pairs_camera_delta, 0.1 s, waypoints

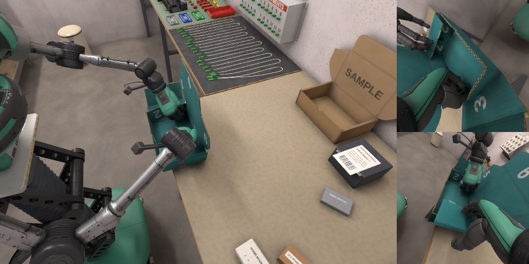R -53 67 740, 8 62 78, -8 -78 62, 74, tips 15 2 124, 22 91 126, 4 91 125, -12 92 122, -27 92 108. L -91 -68 932, 33 28 90, -37 -84 40, 0, tips 17 -38 123, 21 -50 124, 3 -49 122, -11 -50 119, -28 -50 109. Base. Camera 693, -4 -65 -76

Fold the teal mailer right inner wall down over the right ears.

R: position x=+5 y=+5 z=+9 rotation rx=+4.2 ry=-7.0 rz=-4.8 grip=-8 thumb thumb_x=+0 thumb_y=+9 thumb_z=+0 index index_x=-1 index_y=-3 index_z=+0 middle middle_x=+0 middle_y=-1 middle_z=+0 ring ring_x=+0 ring_y=-1 ring_z=+0 little little_x=+0 little_y=+1 little_z=+0 | L: position x=-1 y=+8 z=+14 rotation rx=+0.1 ry=-1.1 rz=+0.8 grip=+1 thumb thumb_x=+3 thumb_y=-37 thumb_z=-21 index index_x=-3 index_y=+19 index_z=-10 middle middle_x=+2 middle_y=+6 middle_z=-3 ring ring_x=+0 ring_y=+0 ring_z=+0 little little_x=+0 little_y=+0 little_z=+0 | base forward=+0 left=+0 turn_left=+0.0
